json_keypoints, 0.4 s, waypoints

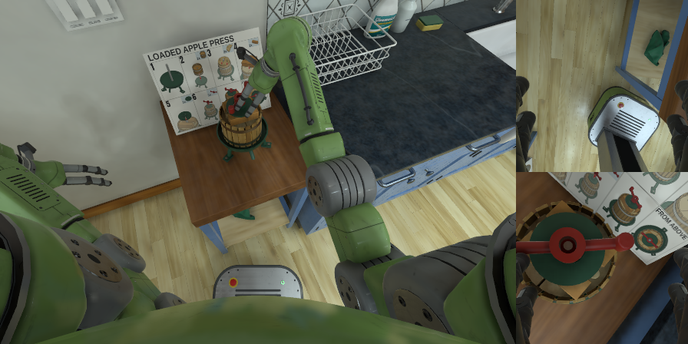R 645 16 1052, 38 31 -87, 88 -43 22, 126, tips 18 -74 147, 18 74 147, -18 74 146, -18 -74 147. L 340 485 991, 15 -4 -99, 48 -87 10, 126, tips 18 74 147, 18 -74 147, -18 -74 147, -18 74 147. Base. Head 0 62. Camera 97 2 1558, 47 0 -88, 0 -100 0
{"right": {"points": [599.9, -21.8, 1157.1, 581.0, 47.0, 1036.1, 709.0, -15.5, 1068.8], "thumb": [17.7, -73.5, 146.8], "index": [18.4, 73.5, 147.0], "middle": [-18.4, 73.8, 146.4], "ring": [-18.4, -73.5, 146.8]}, "left": {"points": [322.3, 489.4, 1109.3, 375.1, 421.6, 998.2, 304.4, 548.6, 983.1], "thumb": [18.4, 74.0, 146.6], "index": [18.4, -74.1, 146.5], "middle": [-18.4, -74.1, 146.5], "ring": [-18.4, 74.1, 146.5]}, "base": [0.0, 0.0, 0.000], "head": [0.000, 1.083]}

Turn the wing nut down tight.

{"right": {"points": [600.0, -20.3, 1156.8, 581.1, 48.9, 1036.0, 709.0, -13.7, 1068.5], "thumb": [18.7, -74.3, 146.7], "index": [18.4, 73.8, 146.9], "middle": [-18.4, 74.1, 146.3], "ring": [-18.4, -73.6, 146.8]}, "left": {"points": [322.9, 489.0, 1109.3, 375.7, 421.2, 998.2, 305.0, 548.1, 983.1]}, "base": [0.0, 0.1, 0.000]}
